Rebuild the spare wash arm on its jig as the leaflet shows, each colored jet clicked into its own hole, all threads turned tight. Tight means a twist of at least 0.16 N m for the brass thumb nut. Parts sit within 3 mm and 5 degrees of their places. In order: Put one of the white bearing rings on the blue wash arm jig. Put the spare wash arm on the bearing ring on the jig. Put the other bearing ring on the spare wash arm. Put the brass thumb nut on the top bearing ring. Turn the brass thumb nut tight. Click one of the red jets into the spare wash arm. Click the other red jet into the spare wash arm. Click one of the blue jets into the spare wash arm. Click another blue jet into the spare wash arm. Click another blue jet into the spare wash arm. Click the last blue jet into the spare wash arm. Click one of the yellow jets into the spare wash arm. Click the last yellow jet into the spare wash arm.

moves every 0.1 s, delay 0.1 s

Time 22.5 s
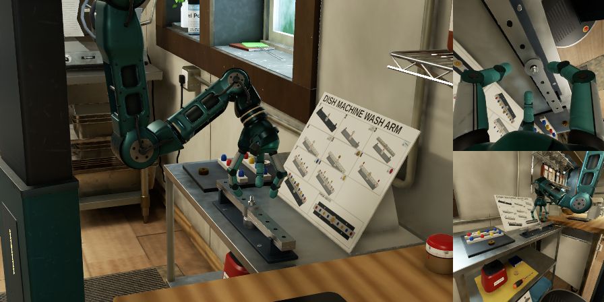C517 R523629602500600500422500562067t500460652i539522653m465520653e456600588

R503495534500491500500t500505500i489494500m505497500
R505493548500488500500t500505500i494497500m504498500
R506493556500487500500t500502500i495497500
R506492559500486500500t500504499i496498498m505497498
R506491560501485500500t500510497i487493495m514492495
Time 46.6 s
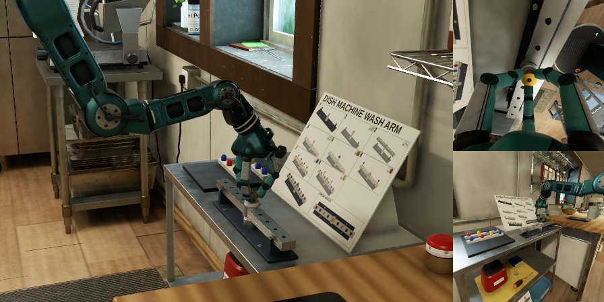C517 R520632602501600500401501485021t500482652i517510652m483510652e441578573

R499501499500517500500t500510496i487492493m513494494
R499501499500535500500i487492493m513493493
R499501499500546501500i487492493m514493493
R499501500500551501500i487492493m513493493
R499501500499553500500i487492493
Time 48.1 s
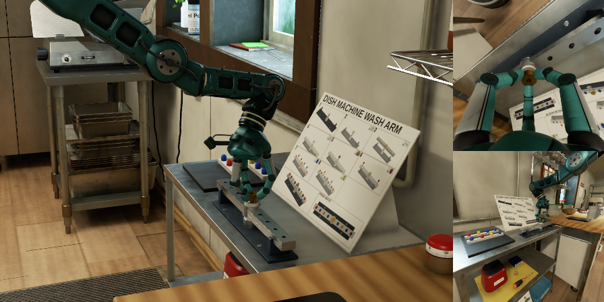C517 R519632601507600502582493557021t500482652i517510651m483510652e472551586

R502501500505554501500
R502501500504554502500
R502501500503554503500
R502501500503554504500
R503501500502554504500
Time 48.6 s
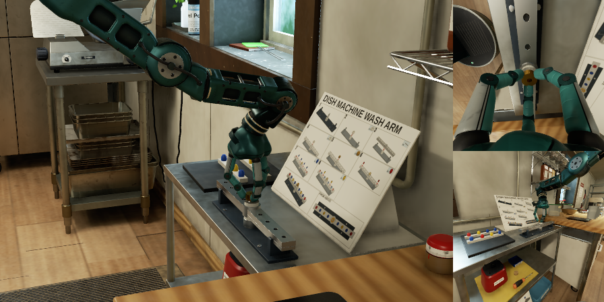C517 R519632601503600501591497459021t500482652i517510652m483510652e472555577

R502501500501554503500
R502501499500554502500
R502501499500554500500
R501501499500554499500
R501501498500554499500
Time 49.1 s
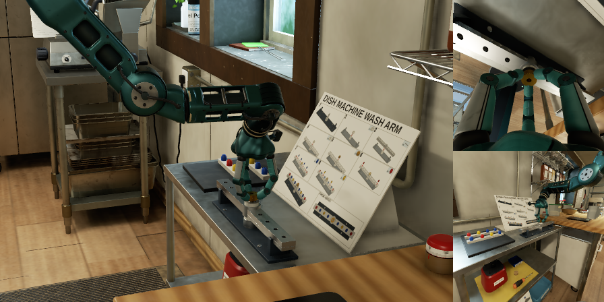C517 R520632602499600500513500401021t500482652i517510652m484510652e458569570

R501501498500554499500
R500501498500555498500
R500501498499554498500
R500501499499548499500
R500501499499540498500
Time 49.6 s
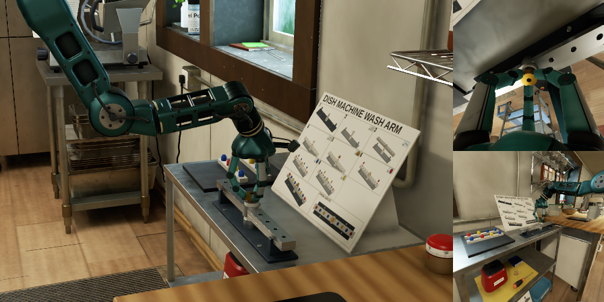C517 R520632602499600501425500434021t500481652i517510652m484509652e444577570

R500501499499524498500
hold
R500501499499501499500
Ri487491493m513493494
Rt500508497i490493495m510495496
Rt500503499i497498499m503498499
R500501499499500500500t500499500i501500500m499500500
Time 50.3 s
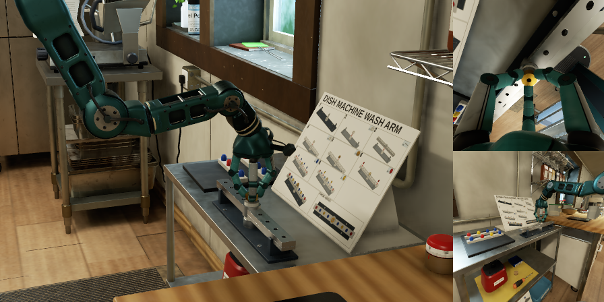C517 R520632602500600501412501452022t500481652i517510652m483510652e442578571

Rt500499500
R500501499500497499500t500498500i501501500m498501500
R500501499500483499500t500498500i502501500m498501500
R500500498499466500500t500496500i503502500m496502500
R501499499500454500500m498501500
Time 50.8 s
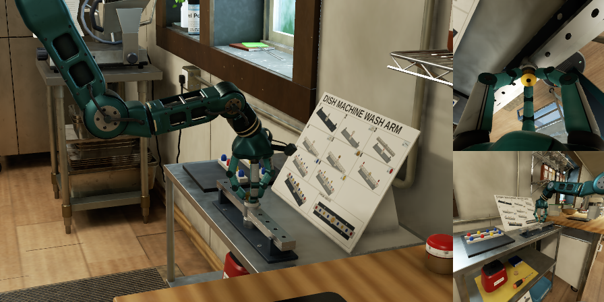C517 R519633601500600500428500431029t500477653i520511652m480511652e444577570

R502499500501449500500t500497500i501501500m498501500
R502499500501446500500i501500500
R501499500500445500500m499501500
R501500500500445500500
R501500500501446500500i501501500
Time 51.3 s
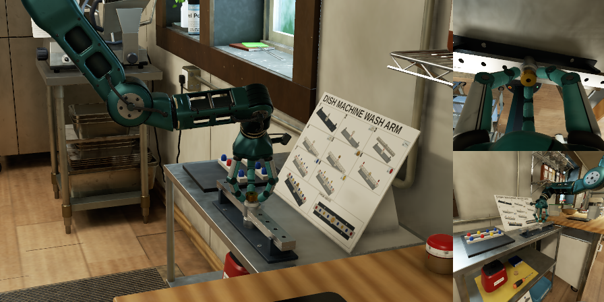C517 R520633601500600500520500402033t500475653i521512652m478512652e459569570

R501499500501446499500
R500499500500446497500
R499499500500446496500
R499499501499445496500
R499499501498445496500
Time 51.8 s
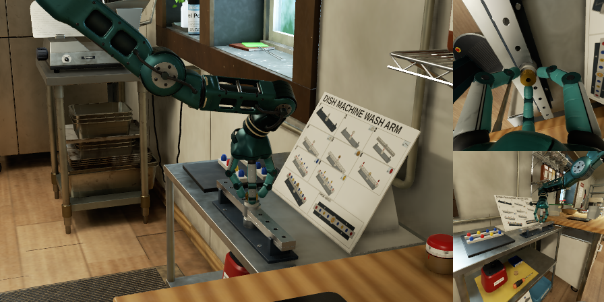C517 R520632601505600502594496467034t500474653i522513652m478513652e473554577

R500499501498446496500
R500500500497446497500
R500500500496446498500
R500499501495446499500
R500500501495446500500
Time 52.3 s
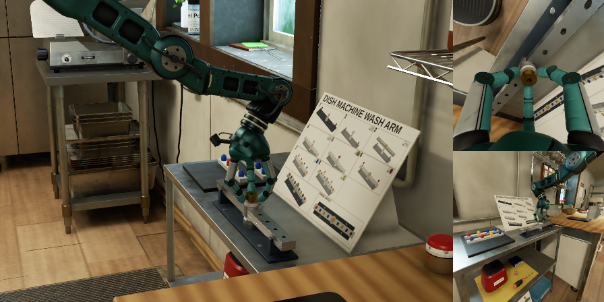C517 R520632601506600503576493564034t500474653i522513652m478513652e472551586

R501501501496446501500
R501501501496445502500
R500500501496445502500
R500500501498446502500
R500500500499446501500
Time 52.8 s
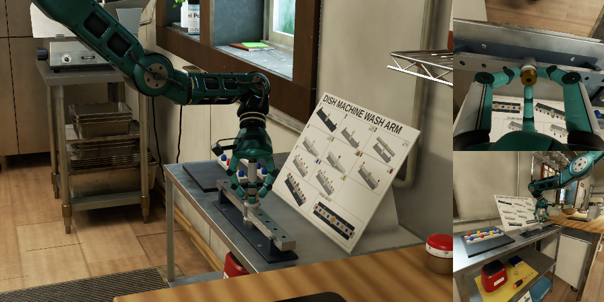C517 R520632601500600500484500599034t500474653i522513652m478513652e460563587

R500501499499445500500
R499501500500446499500
R499500500501446499500
R499500499501445500500
R500500499500447500500
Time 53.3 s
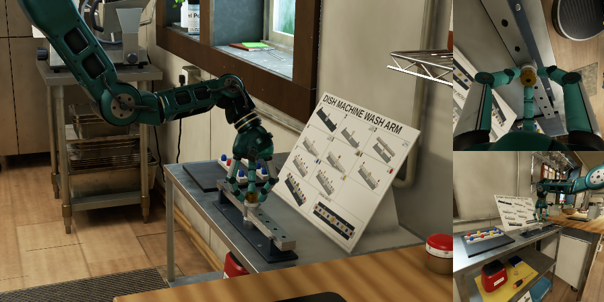C517 R520632601500600500407500536034t500474653i522513652m478513652e445576578

R501500500501452499500
R501500500501459499500
R500500500500476499500
R500501500500492500500
hold
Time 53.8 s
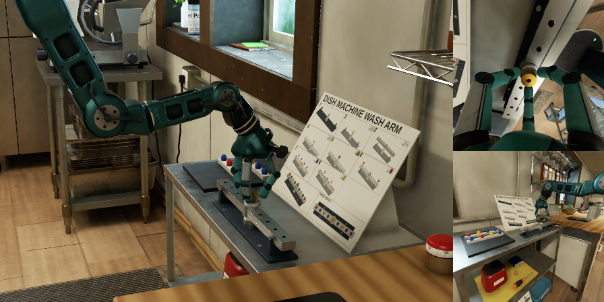C517 R520632601501600500402501478034t500474653i522513652m478513652e441578573

R500500500
Rt500503500i498499500m502499500
Rt500505500i497498500m504498500
Rt500505500
R499500500t500505500i497498500m504498500
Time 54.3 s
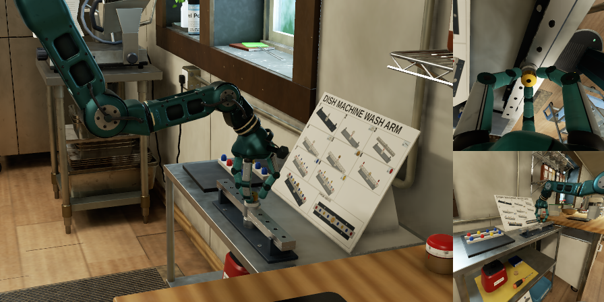C517 R520632601501600500402501478028t500479653i520512652m481511652e441578573

Rt500505500i497498500m504498500
Rt500501500i497498501m501500500
R500500500500503500500i496498500
R500501500500517500500t500505498i497498498m505497498
R499501500500533500500t500509496i493496495m510494495
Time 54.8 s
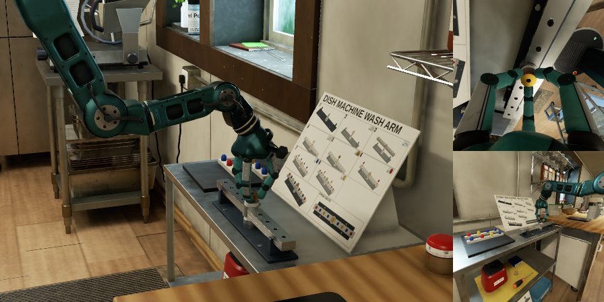C517 R520632601501600500401501489024t500480653i517510653m482511653e441578573

R500500500500545500500t500511495i491495495m512493494
R500500501500552500500t500511495i490494495m513492494
R500500501500555500500t500512495i489494495m514492493
R500500500500555500500i488493494
R500500501499554501500
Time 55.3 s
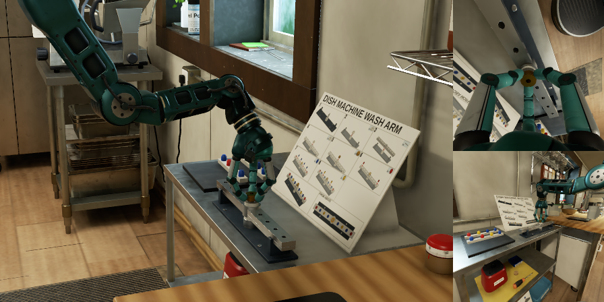C517 R520632601501600500434500575021t500482652i517510651m483510652e450572582

R501500501499554501500
R501500500501555499500m514491493
R500499500502555498500
R500499500503554498500
R501500500504554497500
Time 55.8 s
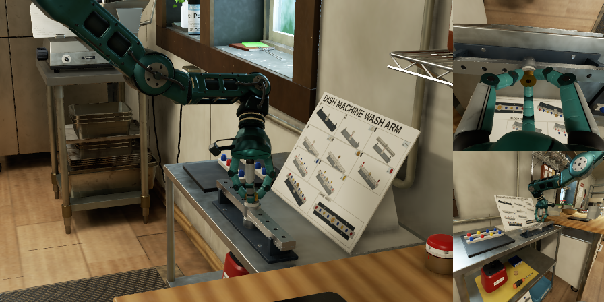C517 R520632601504600501530498595021t500482653i517510651m483510652e466557589

R501500500504554498500
R501499500505555499500
R501500499505555500500
R501500499505554501500
R501500499505555502500
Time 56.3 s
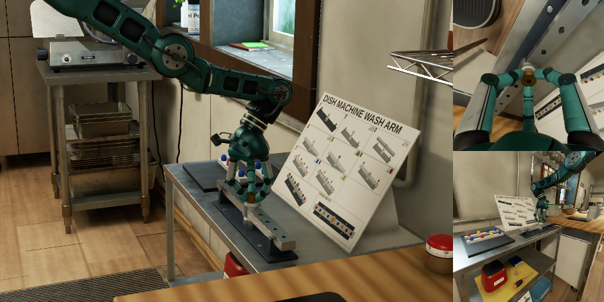C517 R520632601507600502597493523021t500482652i517510652m483510652e475550583

R501500499504555503500
R502500499503555504500
R502500499502555504500
R501500499501555503500
R501500499501555502500m513491493
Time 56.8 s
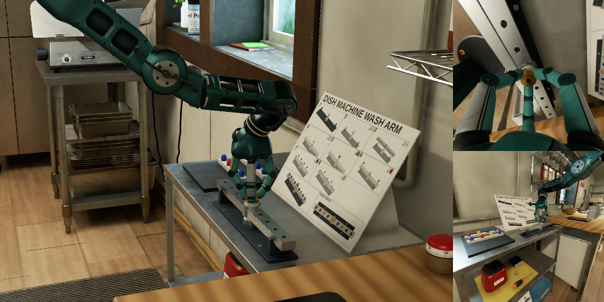C517 R520632601501600500569499428021t500482653i517510652m483510652e469560574

R501500499501555501500m513491493
R500500499501555499500m513491493
R500500499500555499500m513491492
R500500499500555499500i489493494m513491492
R500500499500555498500m513491492
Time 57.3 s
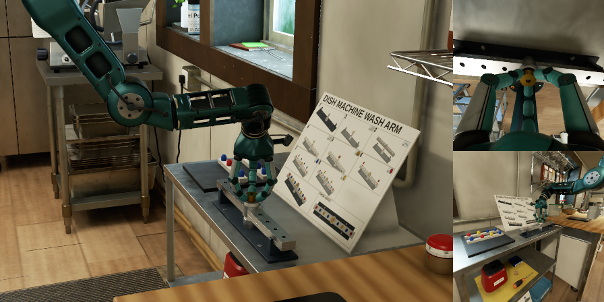C517 R520633601498600500474499404021t500481653i517510652m483510652e452573570

R499500499500554498500m513491493
R499500500500549498500m513491493
R500500500500541498500m513491493
R500500500500525498500m513490493
Rm513490493
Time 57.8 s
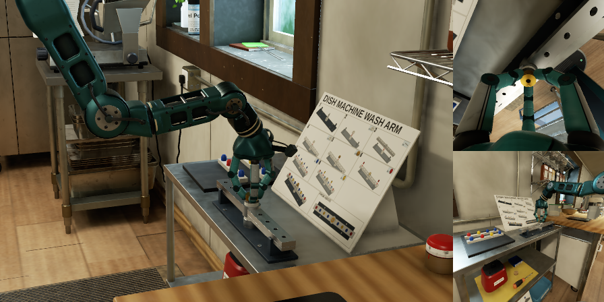C517 R520633601500600501413500451021t500482653i517510651m483510652e442578571

Rm513490493
Rm513490493
Rt500509496i492495496m510492495
Rt500503499i497498499m503497499
Rt500499500i501500500m499500500
Rt500499500i501501500
R500500500500497500500t500498500i501501500m499501500
R500500500500483500500t500498500i502501500m498501500
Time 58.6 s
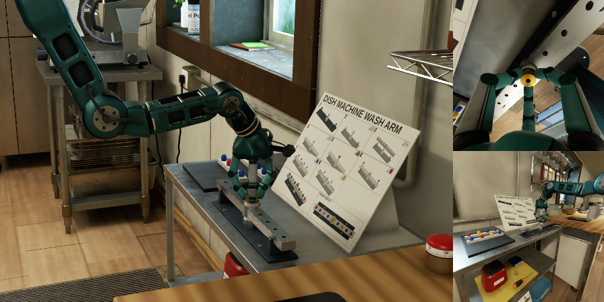C517 R520633601501600500413501451025t500480653i518511652m482511653e442578571

R500500500500467500500t500494500i504503500m496503500
R500500500500455500500t500494499
R501500500500449500500t500497499
R502499499500446500500
R502499500501445500500
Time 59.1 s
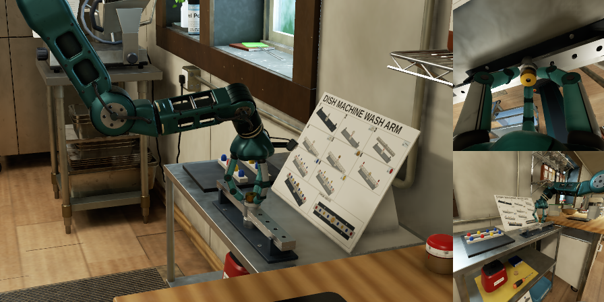C517 R519633601500600500468500405035t500474652i522513652m478513653e451574569

R501500500501446501500
R501500500500446500500
R500499500500445499500
R500499500500445498500
R500499500500446497500
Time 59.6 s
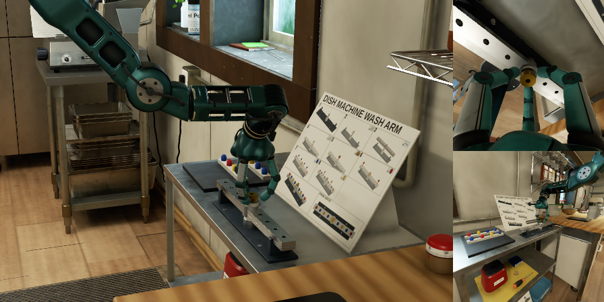C517 R520633601501600501566500425036t500474652i523513652m477513653e469559574

R499499501499446495500
R499499501498446495500
R499499501498446496500
R499499500497446498500
R500500500495446498500
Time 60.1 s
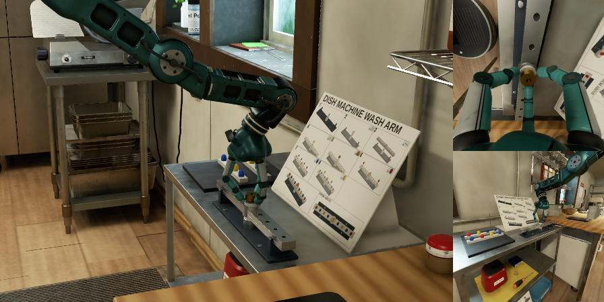C517 R520633601507600503598492518036t500474652i523513652m477513653e474550583

R501500501495446499500
R500501501495445500500
R501500501496445502500
R500500501496446503500
R500500501497446502500
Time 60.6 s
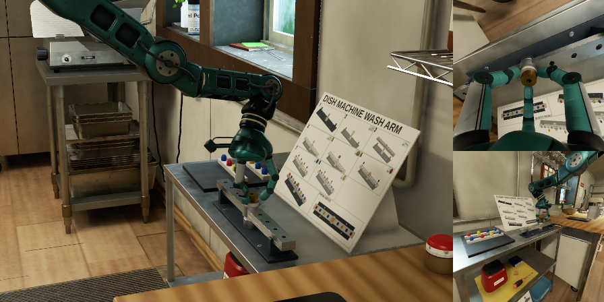C517 R520632601503600502535498594036t500474652i523513652m477513653e467556589

R500501500498446502500
R500501500499446501500
R499500500500446499500
R499500500500445499500
R499500500500445499500
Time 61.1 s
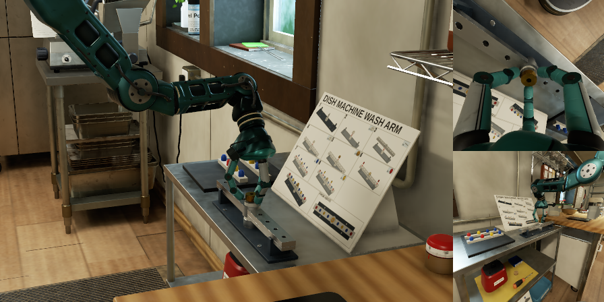C517 R520633601500600500437500578036t500474652i523513652m477513653e450572582

R500500499500446500500
R500501499501447500500
R500501500501452500500
R500500499501460499500
R501500499501476499500
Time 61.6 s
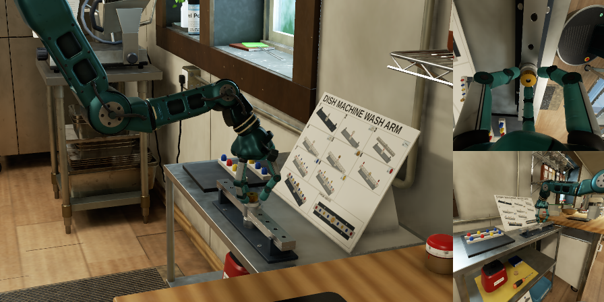C517 R520633601500600500400500492036t500474652i523513652m477513653e441578573

hold
R499500500500499500500
hold
hold
hold
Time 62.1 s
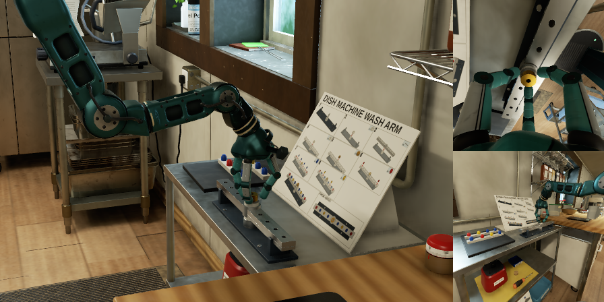C517 R520632601501600500402501478036t500474652i523513652m477513653e441578573

hold
Rt500505500i497498500m505497499
Rm505497499
Rt500505500i497498500m505497500
Rt500505500i497498500m504498500
Rt500505500i497498500m499501500
R500501500500503500500t500499500i497498501
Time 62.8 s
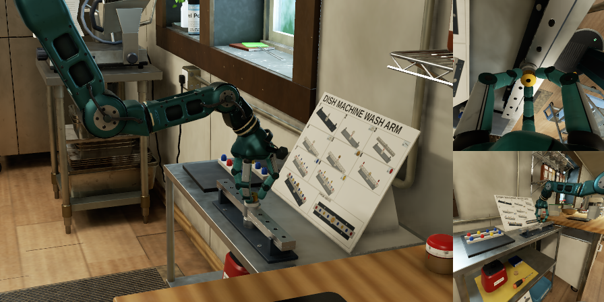C517 R520632601501600500402501479025t500480653i519511652m482511653e441578573

R500501500500517501500i496498501
R499501500500533501500t500502499i499500499m502499499
R499500500500545500500t500508497i495497496m507496497
R500500501499552500500t500512496i490494494m512493495
R500500501499554500500t500513495i487493493m514492494
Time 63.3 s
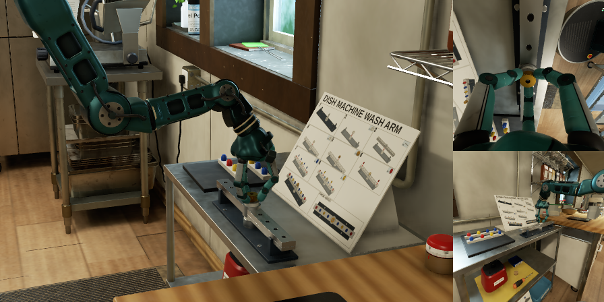C517 R520633601500600501405500532023t500481652i516509652m482510652e445575578

R501499501499555500500
R501499501499555500500i488493494
R501499501500555500500m513493494
R501499501501554499500
R501499500501554499500
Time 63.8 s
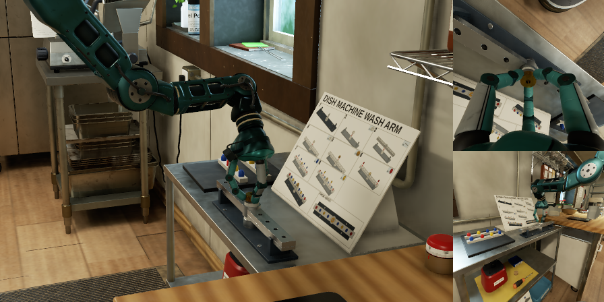C517 R520633601501600500480500598021t500482652i516509651m483510652e460563587

R501499500502555498500
R501499500504555497500
R501499500505555498500
R501499499505555499500m514494493
R501499499505555500500
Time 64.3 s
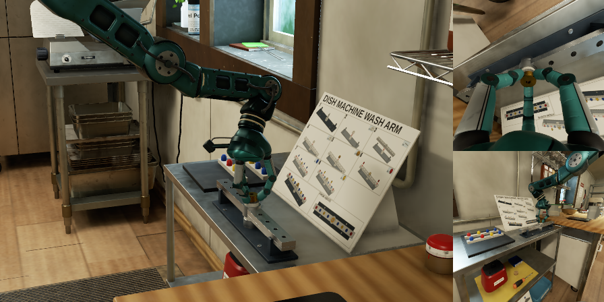C517 R519633601507600502573494568021t500482652i516509652m483510652e472551587

R501499499505555502500i488494494m514494493
R502499499505555503500m514494493
R502499499504555503500m514494493
R502499499503555504500i488494494m514494493
R501500499502555505500i488494494m514494493
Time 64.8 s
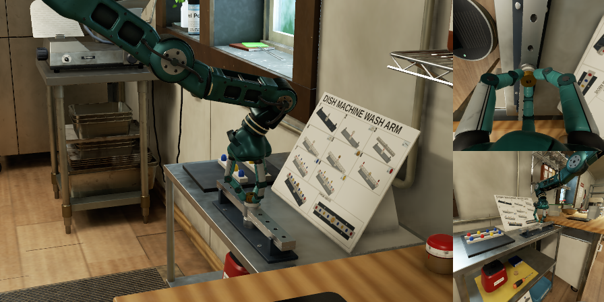C517 R520633602505600501596495471021t500482652i516509652m483510652e473554578

R501500499501555504500i488494494m514494493
R501500498501555502500m514495493
R500499498501555501500i488494495m514495493
R500499499501555500500i489494495m514495493
R499500499501555499500m514495493
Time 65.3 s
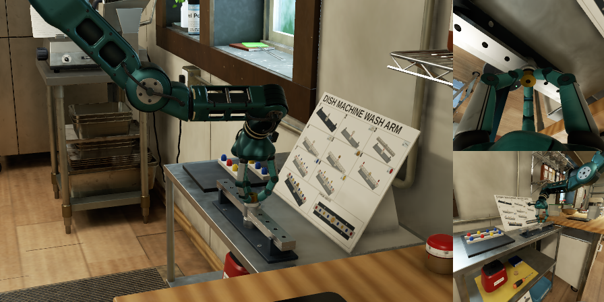C517 R520633601499600499524499403021t500481653i516509652m483510652e459569570

R499500499501555499500m514495493
R499500499500555499500m515495493
R499500499500554499500i489495495m515495493
R499500500500549499500m515495493
R499499500500541498500i489495495m515495493
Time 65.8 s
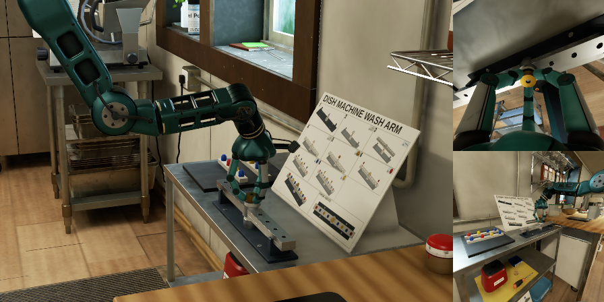C517 R520633601499600500430499429021t500481653i516509652m483510652e444577570

R499499500500524498500i489495495m515495493
R500499501500508499500i489495495m515496493
Rt500510495i491496496m513497494
Rt500508496i493497497m511498496
Rt500507497i494497497m509498496
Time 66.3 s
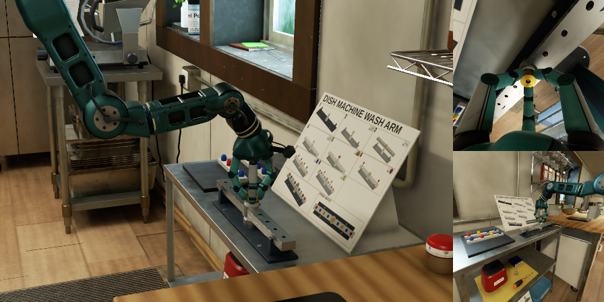C517 R520633601501600500412501452022t500481652i517510652m482510652e442578571

Rt500502499i498499499m503499499
Rt500499500i501500500m499500500
R499500500t500499500
R500500500500497500500t500498500i501501500m499501500
R500500500500483500500t500498500i502501500m498501500
R500500500500467500500t500495500i504502500m496502500
R500500499500455501500
